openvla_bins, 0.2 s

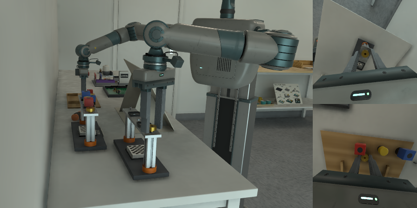R -418 -44 1777, -5 97 24, 26 24 -93, 29. L -13 64 886, -5 97 24, -64 15 -75, 47. Base. Camera 427, 5 -97 -24

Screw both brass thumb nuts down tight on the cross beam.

132 111 118 128 128 128 37 128 128 128 128 128 128 94 128 128 128
